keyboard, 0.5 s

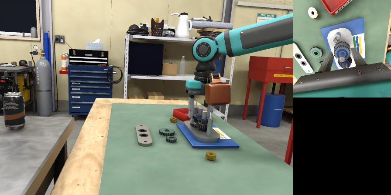R 199 214 766, 0 100 0, 99 0 11, 57. Camera 1098, 1 21 98, 100 -5 0

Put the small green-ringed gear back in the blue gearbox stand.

> a36 r50 s28 x8
